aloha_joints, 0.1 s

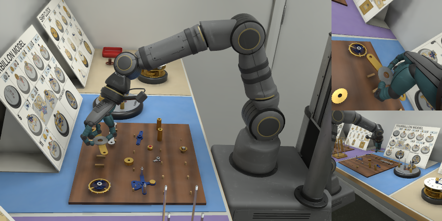R joints -2 13 -2 101 39 43 -53, 517 97 919, -8 13 -99, 84 54 0, 21, tips 14 16 91, 14 62 92, 5 38 53. Torso joints 435. Base. Camera 426 936 1477, -8 -88 -47, -100 6 6
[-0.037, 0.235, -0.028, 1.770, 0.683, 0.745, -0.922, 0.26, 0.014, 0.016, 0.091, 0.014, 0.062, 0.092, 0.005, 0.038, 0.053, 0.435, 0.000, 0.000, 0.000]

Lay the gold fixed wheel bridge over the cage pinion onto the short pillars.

[-0.002, 0.166, -0.071, 1.746, 0.641, 0.833, -0.870, 0.08, 0.014, 0.019, 0.090, 0.014, 0.057, 0.090, 0.005, 0.038, 0.053, 0.435, 0.000, 0.000, 0.000]
